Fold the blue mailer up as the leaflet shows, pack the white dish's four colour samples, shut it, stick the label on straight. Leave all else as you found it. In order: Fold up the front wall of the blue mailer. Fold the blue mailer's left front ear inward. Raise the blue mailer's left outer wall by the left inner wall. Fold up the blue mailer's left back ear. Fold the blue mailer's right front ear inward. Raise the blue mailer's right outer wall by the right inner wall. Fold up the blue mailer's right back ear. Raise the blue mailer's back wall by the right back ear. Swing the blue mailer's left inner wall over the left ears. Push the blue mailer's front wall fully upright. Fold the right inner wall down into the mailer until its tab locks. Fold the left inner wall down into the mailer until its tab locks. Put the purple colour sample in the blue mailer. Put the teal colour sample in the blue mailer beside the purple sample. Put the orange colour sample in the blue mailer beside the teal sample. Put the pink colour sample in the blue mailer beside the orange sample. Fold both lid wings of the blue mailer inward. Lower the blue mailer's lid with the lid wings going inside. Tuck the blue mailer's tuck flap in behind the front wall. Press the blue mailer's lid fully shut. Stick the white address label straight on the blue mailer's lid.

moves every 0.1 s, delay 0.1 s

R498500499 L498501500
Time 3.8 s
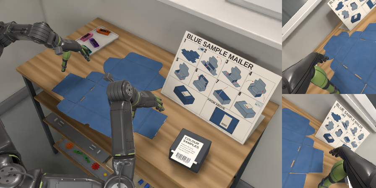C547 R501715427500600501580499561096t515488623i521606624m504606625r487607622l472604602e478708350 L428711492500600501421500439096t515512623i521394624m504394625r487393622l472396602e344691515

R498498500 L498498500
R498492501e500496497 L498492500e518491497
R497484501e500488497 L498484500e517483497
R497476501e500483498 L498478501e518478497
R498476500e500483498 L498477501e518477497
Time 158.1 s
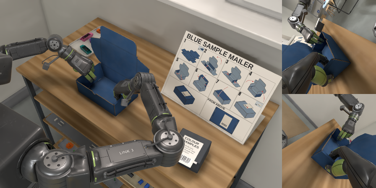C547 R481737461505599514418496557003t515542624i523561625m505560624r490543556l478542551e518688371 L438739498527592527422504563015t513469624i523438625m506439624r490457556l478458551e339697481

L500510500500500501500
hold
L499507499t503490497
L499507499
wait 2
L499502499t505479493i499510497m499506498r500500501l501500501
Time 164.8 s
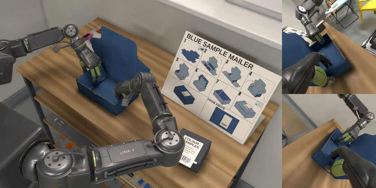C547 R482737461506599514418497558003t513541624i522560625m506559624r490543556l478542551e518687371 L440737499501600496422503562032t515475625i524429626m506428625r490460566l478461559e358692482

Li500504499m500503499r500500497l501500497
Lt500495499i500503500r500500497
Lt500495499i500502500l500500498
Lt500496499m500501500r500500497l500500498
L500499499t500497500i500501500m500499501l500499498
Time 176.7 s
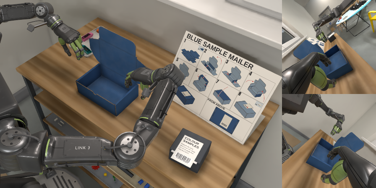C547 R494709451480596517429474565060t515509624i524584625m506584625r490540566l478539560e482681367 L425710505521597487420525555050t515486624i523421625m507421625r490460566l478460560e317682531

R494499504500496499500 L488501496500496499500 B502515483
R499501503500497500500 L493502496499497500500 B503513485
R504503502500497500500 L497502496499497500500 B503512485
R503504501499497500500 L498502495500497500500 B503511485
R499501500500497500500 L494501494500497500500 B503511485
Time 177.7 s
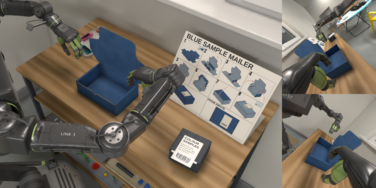C547 R496709452480596518432473568060t515509624i524584625m506584625r490540566l478539560e472681370 L423710507522597486420526555050t515486624i523421625m507421625r490460566l478460560e318679547

R475498505501489497500 L497500497500498500500 B502505493
R476498506500490497500 L497501498500498500500 B502505494
R478498505500491498500 L496501498 B501504495
R479498504501492498500 L496500498 B501503496
R479498502501492498500 L496499498500499499500 B501503497
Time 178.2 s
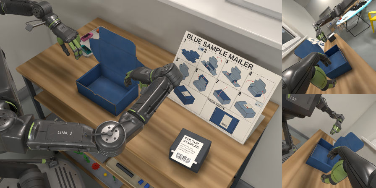C547 R493709452480597517429474566060t515509624i524584625m506584625r490540566l478539560e469681372 L423710506522597486420525555050t515486624i523421625m507421625r490460566l478460560e319678550

R480498501 L498499498 B500502498
hold
R481498502501493498500 L498500499500500500500
R481498502
hold
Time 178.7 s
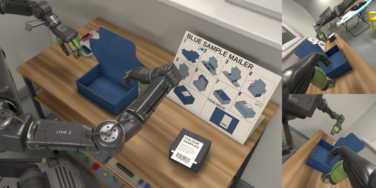C547 R492709452480596517429474565060t515509624i524584625m506584625r490540566l478539560e469681372 L422710506522597486420526554050t515486624i523421625m507421625r490460566l478460560e318678551

L499500500
hold
hold
hold
L493509516500497501500t500497500i500501500m499501500
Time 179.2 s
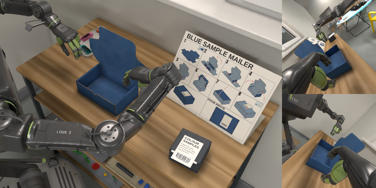C547 R492709453480596517428474565060t515509624i524584625m506584625r490540566l478539560e469681372 L423710506522597486420526555050t515486624i523421625m507421625r490460566l478460560e318678551

L489515534500494502500t501493500i500503500m499503500r500500498l501500499
L491515539500489502500t500497500i500501500m500501500r500499500l501500500
L496511533500485503500t500501500m500499500r500500501
L499508528500483504500r500500501
L501507527500482504500
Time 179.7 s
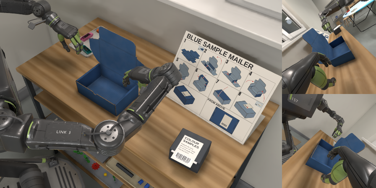C547 R492709453480596517428474565060t515509624i524584625m506584625r490540566l478539560e469681372 L420716522519598490411522539046t515483624i523422625m506422625r490460566l479460559e311676548

L503506527501482504500
L503506527501482504500
L504505527500482504500
L505505527500482504500
L506505527501482504500
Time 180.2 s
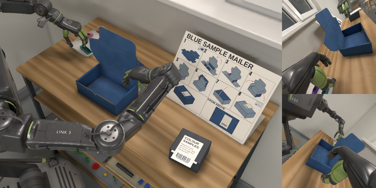C547 R492709453480596517428474565060t515509624i524584625m506584625r490540566l478539560e469681372 L423719537514599495401514508048t515484624i523422625m506422625r490460566l479460560e311676548

L506504527501482504500
L507504526500482504500
L507504526500482504500
L507503526501483504500
L508503527501483504500
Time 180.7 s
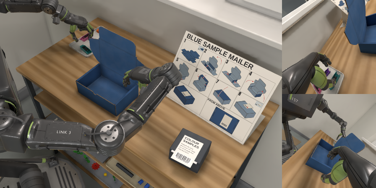C547 R492709453480596517428474565060t515509624i524584625m506584625r490540566l478539560e469681372 L427722552507600498403506475048t515484624i523422625m506422625r490460566l479460560e318679551

L510503528500483504500
L511504531500484503500
L513504537501486503500
L513504539501489502500e550511506
L508503524501494501500e541508504
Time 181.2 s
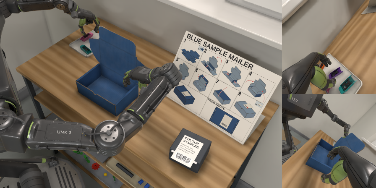C547 R492709452480596517429474565060t515509624i524584625m506584625r490540566l478539560e469681372 L433724571500600499414500448048t515484624i523422625m506422625r490460566l479460560e329682553

L502501508
hold
hold
hold
hold
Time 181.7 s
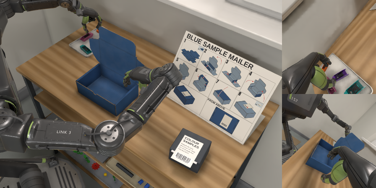C547 R492709452480596517429474565060t515509624i524584625m506584625r490540566l478539560e469681372 L435724575500600500416500446048t515484624i523422625m506422625r490460566l479460560e333683554

L498501499
L498502499
hold
hold
hold
L496516499
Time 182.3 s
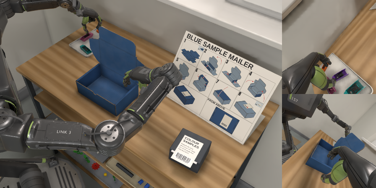C547 R492709452480596517429474565060t515509624i524584625m506584625r490540566l478539560e469681372 L435725575500600500416500446048t515484624i523422625m506422625r490460566l479460560e333683554

L495532499
L495538499
L496536499
L497529499500500499500
L498520498
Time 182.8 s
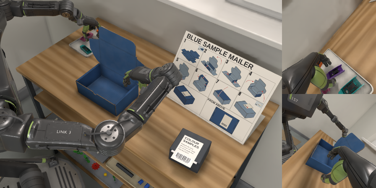C547 R492709452480596517429474565060t515509624i524584625m506584625r490540566l478539560e469681372 L434739575500600500416500446048t515484624i523422625m506422625r490460566l479460560e331686553

L499510498
hold
L498500499
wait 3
Lt500495500i500505500m500505500
hold
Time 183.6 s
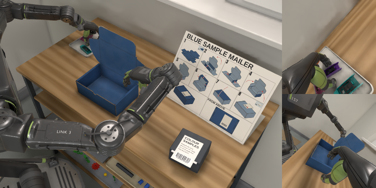C547 R492709452480596517429474565060t515509624i524584625m506584625r490540566l478539560e469681372 L434744575500600500416500446048t515484624i523422625m506422625r490460566l479460560e331687553

Li500505500
Lt500496500i500505500m500504500
Li500505500m500504500
Lt500497500i500505500m500504500
Lt500497500i500505500m500504500
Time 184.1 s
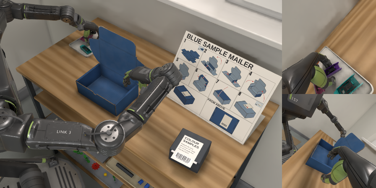C547 R492709452480596517429474565060t515509624i524584625m506584625r490540566l478539560e469681372 L434744575500600500416500446033t515478624i523431625m506429625r490460566l479460560e331687553

Lt500497500i500505500m500504500
Lt500497500i500505500m500504500
Lt500497500i500505500m500504500
Lt500497500i500501500m500504500
Lt500501500m500505500
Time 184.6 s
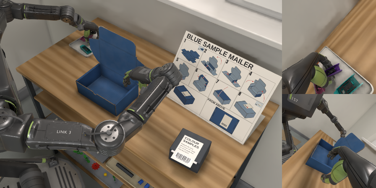C547 R492709452480596517429474565060t515509624i524584625m506584625r490540566l478539560e469681372 L434744575500600500416500446024t515475624i524437626m506435625r490460566l479460560e331687553

Lt500496499i500503499m500501499
Lt501489498i499507498m500503498r500500498l500500498
Lt501482495i499509497m500505497r500500497
Lm500507497r500500497l501500497
Lt501483495i499510497r500500497
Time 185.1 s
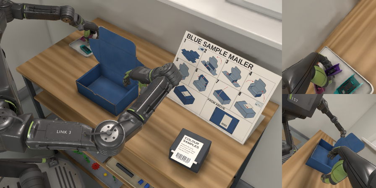C547 R492709452480596517429474565060t515509624i524584625m506584625r490540566l478539560e469681372 L434744575500600500416500446021t515473624i524438625m506436625r490460563l479460557e331687553

Lt502484496r500500497l501500498
Lr500500497l500500498
Lr500500497l500500498
hold
Lr500499497l500499498
hold
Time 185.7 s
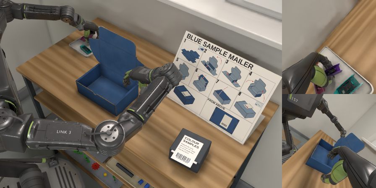C547 R492709452480596517429474565060t515509624i524584625m506584625r490540566l478539560e469681372 L434744575500600500416500446021t515473624i524438625m507436625r491460559l479460554e331687553

hold
L497479495500501500500r499499499l500499498
L495459489500503499500
L490454479500508498500
R480498501 L486461470500514497500r500498499
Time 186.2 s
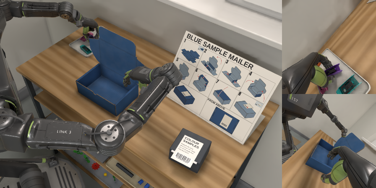C547 R492709453480596517429474565060t515509624i524584625m506584625r490540566l478539560e469681372 L433736573501600500415500448021t515473624i524438625m507436625r490459557l478459551e330685553

L483471463500517496500
L482480457500517496500
L481487454500517496500
L481492452499516496500
L484494450499517496500
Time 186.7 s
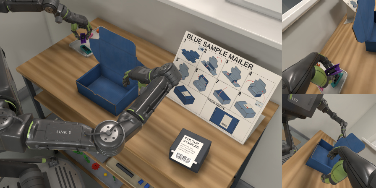C547 R492709452480596517428474565060t515509624i524584625m506584625r490540566l478539560e469681372 L425722553506600500404506474021t515473624i524438625m507436625r490457556l478458551e317678550

L490495450500517496500t503483496
L498496450500517496500
L505496449499517496500
L513496451500517496500e548519516
L519496454500516496500
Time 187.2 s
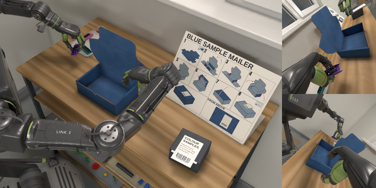C547 R492709452480596517428474564060t515509624i524584625m506584625r490540566l478539560e469681372 L422719526512599496401513505021t516473624i524438625m507436625r490457556l478458551e314677549

L525495456500517497500
L529495457500517497500
L532496460500517496500
L534496462500516496500
L536498464500515496500
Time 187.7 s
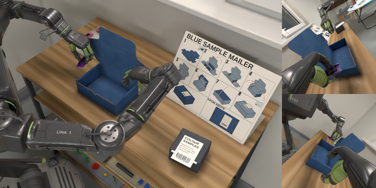C547 R492709452480596517428474565060t515509624i524584625m506584625r490540566l478539560e469681372 L437716503517598491408519536021t516473624i524438625m507436625r490457556l478458551e338685554

L537500465500513497500e569512490
L537504465500507498500
L537507465
L534515466
L531522469
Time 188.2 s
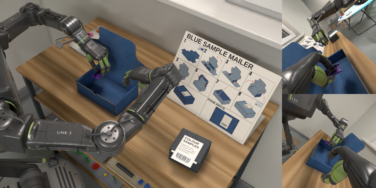C547 R492709452480596517429474565060t515509624i524584625m506584625r490540566l478539560e469681372 L459718483519597488417522551021t516473624i524438625m507436625r490457556l478458551e372691547

L525533474500500500500
L518541480
L509542489
L503538495
L499529498
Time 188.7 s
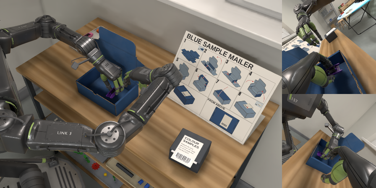C547 R493709452480596517429473565060t515509624i524584625m506584625r490540566l478539560e469681372 L470734473518598488417522551021t516473624i524438625m507436625r490457556l478458551e382700540

L497520498
L497511498
hold
L497501498
hold
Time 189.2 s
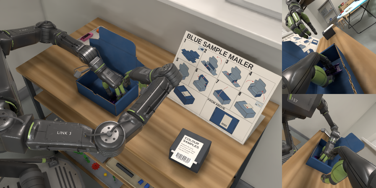C547 R492709452480596517429473565060t515509624i524584625m506584625r490540566l478539560e469681372 L471743473519597488417522551021t516473624i524438625m507436625r490457556l478458551e380705539

hold
hold
hold
L497501499
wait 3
L496501499t501491498i499505499m500503499
L495500499t500499500i500501500m500501500
L494496500t500502500i500498500m500498500
L494490501t500504500i500496500m500496500
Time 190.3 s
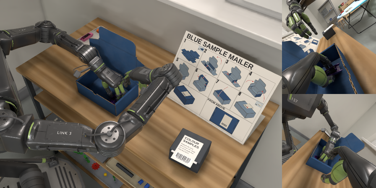C547 R492709452480596517429473565060t515509624i524584625m506584625r490540566l478539560e469681372 L470743474519597488417522551022t516474624i525437626m507436625r490457556l478458551e380705539

L494480501t500509500i500486500m500489500r500501502l500501501
L493470502t500511499i500485499m500488500r500503503l501503503e510482501
R480498503 L488463505t500507499i499490499r500502506l500502505
L482460510500498501500t500502500i499496500r500501504
L474465516500492502500l500500502
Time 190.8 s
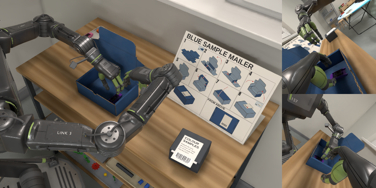C547 R492709452480596517429473565060t515509624i524584625m506584625r490540566l478539560e469681372 L468730476519597488417523551047t516485624i524422625m507423625r490460559l479461554e379697543

L468473521500487503500r500500502l501500502
L463482525500484504500
L462490526500484504500r500500502
L461494527500484504500r500500502l500500502
L460498528500484504500r500500502e470491507
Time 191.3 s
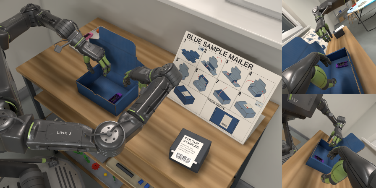C547 R492709452480596517429473565060t515509624i524584625m506584625r490540566l478539560e469681372 L449717489517598492406518528048t516485624i524421626m507422625r490460564l479461557e359689552

L461501529500484505500r500500502l500500502
L462503530500484505500
L465504532500485504500
L468505535501485504500
L473504539500484504500
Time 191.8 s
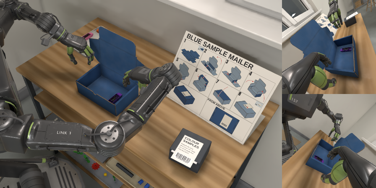C547 R492709452480596517429473565060t515509624i524584625m506584625r490540566l478539560e469681372 L431717505511599496401512502048t516485624i524421626m507422625r490460566l478461560e339684554

L477505542500484504500
L482505544500484504500
L486506546500484504500
L492506547501484504500
L497506548501485503500
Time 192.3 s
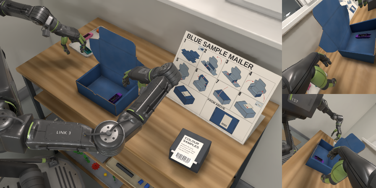C547 R492709452480596517428474564060t515509624i524584625m506584625r490540566l478539560e469681372 L420720527505600498404504474048t516485624i524421626m507422625r490460566l478461560e319679551

L501506548501487503500
L504506547501489502500
L508506546501494501500
L510505542
L506503526
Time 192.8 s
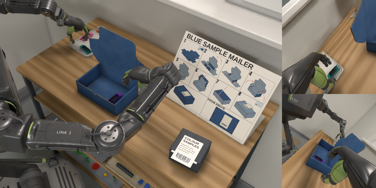C547 R492709453480596517428474565060t515509624i524584625m506584625r490540566l478539560e469681372 L423723556500600500411500454048t516485624i524421626m507422625r490460566l478461560e320680551

L501501508
hold
hold
hold
hold
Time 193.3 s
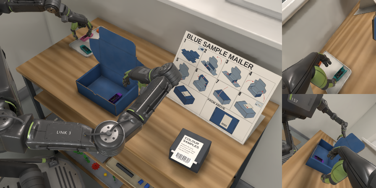C547 R492709452480596517429474565060t515509624i524584625m506584625r490540566l478539560e469681372 L424724560500600500411500454048t516485624i524421626m507422625r490460566l478461560e320680551

L499517500e525509506
L499534500500501500500
L499540500
L499538500500501499500
L499530499500501499500
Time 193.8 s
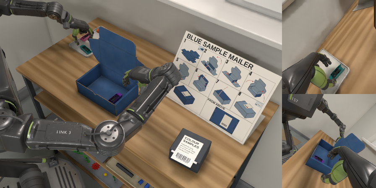C547 R492709453480596517428474565060t515509624i524584625m506584625r490540566l478539560e469681372 L424735561500600500411499455048t516485624i524421626m507422625r490460566l478461560e321681551

L498521499
L498511499
L497510498t500499500
hold
Lt500499501
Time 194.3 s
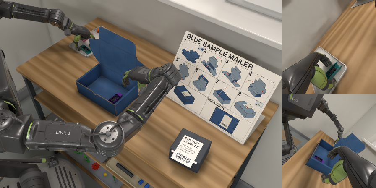C547 R491709452480596517428474564060t515509624i524584625m506584625r490540566l478539560e469681372 L425742561500600500410500456048t515485624i524421626m507422625r490460566l478461560e322683552

L497506499
L497490499t501498501
L497470500
R484498501 L498453500
L497452498
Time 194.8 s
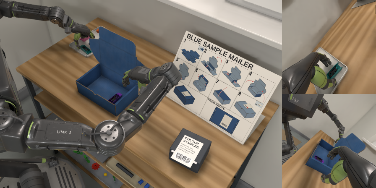C547 R492709453480596517428474564060t515509624i524584625m506584625r490540566l478539560e469681372 L425737561499600499410499456047t515484625i524421626m507422625r490460566l478461560e321682552

L498469498t500501500
hold
hold
hold
L498500499
